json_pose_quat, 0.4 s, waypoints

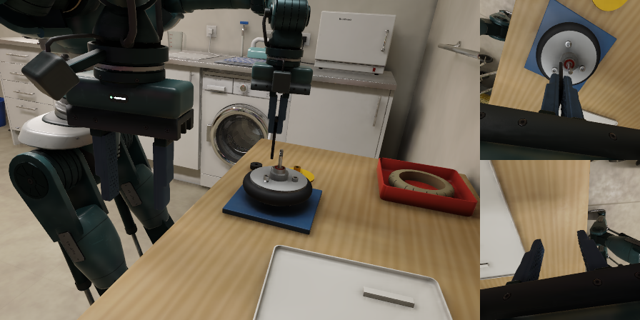R 316 -431 193, -1 -1 -100, -100 0 1, 49. L 434 -70 176, -1 -1 -100, 100 9 -1, 5. Base. Camera 477 -728 371, -15 91 -38, 98 19 6
{"right": {"position": [0.316, -0.431, 0.193], "rotation": [0.007, 0.706, -0.708, -0.003], "gripper": 0.049}, "left": {"position": [0.434, -0.070, 0.176], "rotation": [0.002, -0.675, -0.738, 0.005], "gripper": 0.005}, "base": [0.000, 0.000, 0.000]}

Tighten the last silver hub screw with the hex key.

{"left": {"position": [0.432, -0.096, 0.176], "rotation": [0.000, -0.283, -0.959, 0.005], "gripper": 0.000}}
